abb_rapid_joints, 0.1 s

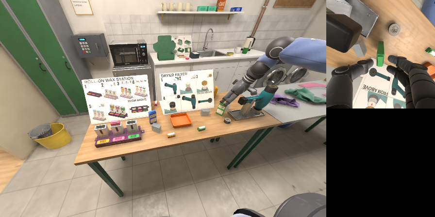R joints 138 76 -130 113 -74 12 2, 680 -534 127, 26 18 -95, -56 83 0, 35, tips 0 -30 177, 15 28 178, -15 28 178. Torso joints 553. Base. Head -8 39. Camera 139 -21 560, 77 -11 -63, -15 -99 -1
MoveAbsJ [137.7,76.2,-129.5,112.5,-74.2,11.7,2.0], vmax, fine, tool0;
g_MoveTo 35.4;
Set_thumb [0.0,-30.0,176.7];
Set_index [15.2,28.1,178.2];
Set_middle [-15.2,27.7,178.1];
Set_torso [552.7];
Set_base [0.0,0.0,0.0];
Set_head [-8.3,38.9];

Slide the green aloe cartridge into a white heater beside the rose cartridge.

MoveAbsJ [136.6,76.1,-130.5,112.6,-72.2,10.8,2.2], vmax, fine, tool0;
g_MoveTo 30.0;
Set_thumb [0.0,-26.5,176.2];
Set_index [15.2,25.1,177.7];
Set_middle [-15.2,25.2,177.6];
Set_base [0.0,-0.1,0.0];
